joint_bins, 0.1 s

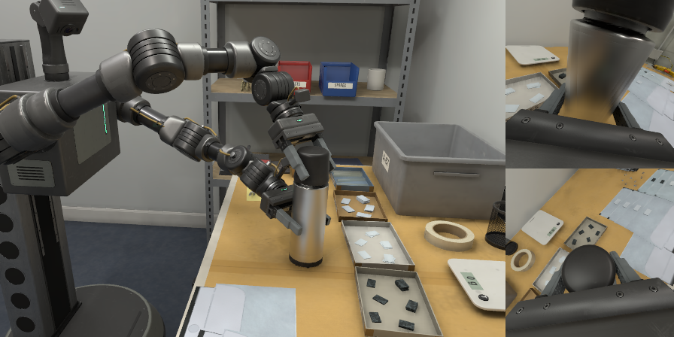R joints 119 3 -127 53 -82 -1 0, 745 -279 977, 48 -52 -71, -73 -69 0, 73. L joints 69 -20 -60 34 -13 -8 -131, 742 -277 848, 62 -76 -21, -77 -63 0, 74. Torso joints 531. Camera 671 -1083 1275, -7 93 -35, 100 8 2

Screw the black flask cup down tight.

128 128 128 128 128 128 128 217 128 128 128 128 128 128 128 133 128
